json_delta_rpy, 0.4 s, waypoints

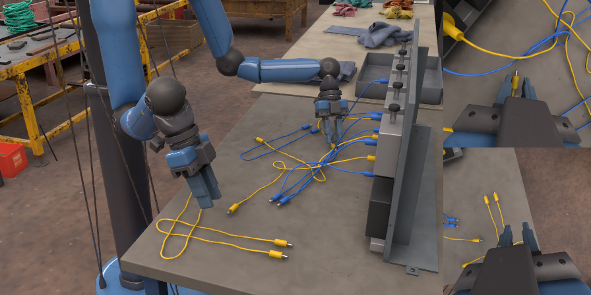R 406 -440 172, 37 -4 -93, -9 -100 1, 24. L 561 180 36, 22 -44 -87, -89 -45 0, 24. Base. Camera 732 -1136 681, -35 82 -46, 93 37 -4

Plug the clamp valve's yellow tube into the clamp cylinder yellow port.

{"right": {"position": {"x": 0.2, "y": 0.0, "z": 0.2}}, "left": {"position": {"x": -1.4, "y": 2.0, "z": -17.6}, "rotation": {"roll": 0.1, "pitch": 0.0, "yaw": 0.0}}}
